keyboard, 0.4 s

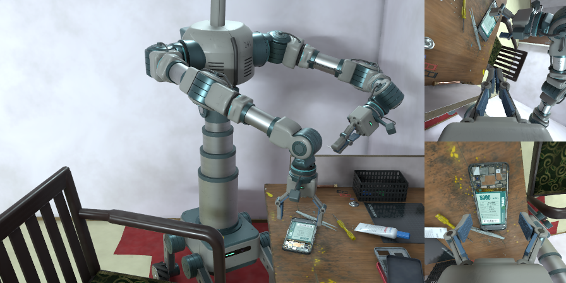R 220 673 1098, -1 100 1, -95 -1 33, 90. L 353 539 1270, -72 57 -39, -52 -82 -25, 0. Base. Camera 1475, -1 38 93, 100 2 0

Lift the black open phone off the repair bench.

R> f1
